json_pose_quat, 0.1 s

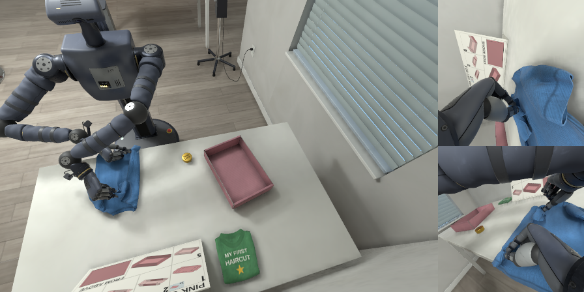R 423 23 813, -11 86 -49, 98 17 9, 0, tips 13 40 125, 17 53 126, 7 45 63, -10 43 56, -22 42 51. L 634 -29 816, 11 71 -69, -99 7 -8, 0, tips 17 -38 125, 17 -52 126, 7 -45 63, -10 -43 56, -22 -42 51. Base. Camera 1004 294 1677, -50 17 -85, 24 97 5
{"right": {"position": [0.423, 0.023, 0.813], "rotation": [0.360, -0.540, -0.674, -0.352], "gripper": 0.000, "thumb": [0.013, 0.040, 0.125], "index": [0.017, 0.053, 0.126], "middle": [0.007, 0.045, 0.063], "ring": [-0.010, 0.043, 0.056], "little": [-0.022, 0.042, 0.051]}, "left": {"position": [0.634, -0.029, 0.816], "rotation": [0.311, -0.638, 0.662, 0.239], "gripper": 0.000, "thumb": [0.017, -0.038, 0.125], "index": [0.017, -0.052, 0.126], "middle": [0.007, -0.045, 0.063], "ring": [-0.010, -0.043, 0.056], "little": [-0.022, -0.042, 0.051]}, "base": [0.000, 0.000, 0.000]}

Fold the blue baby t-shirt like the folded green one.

{"right": {"position": [0.421, 0.020, 0.812], "thumb": [0.017, 0.060, 0.117], "index": [0.020, 0.032, 0.117], "little": [-0.021, 0.042, 0.051]}, "left": {"position": [0.634, -0.037, 0.815], "thumb": [0.017, -0.058, 0.118], "index": [0.020, -0.033, 0.118], "middle": [0.007, -0.044, 0.063], "ring": [-0.011, -0.043, 0.056]}}
